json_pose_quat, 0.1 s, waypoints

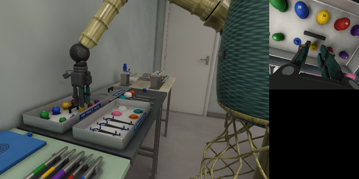R 775 -45 64, 0 0 -100, -15 -99 0, 33. Base. Camera 403 613 320, 17 -95 -25, -98 -18 4
{"arm": {"position": [0.775, -0.045, 0.064], "rotation": [0.001, 0.997, -0.076, 0.001], "gripper": 0.033}, "base": [0.000, 0.000, 0.000]}

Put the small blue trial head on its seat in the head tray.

{"arm": {"position": [0.721, -0.159, 0.100], "rotation": [-0.002, 0.997, -0.074, -0.005], "gripper": 0.040}, "base": [0.000, 0.000, 0.001]}
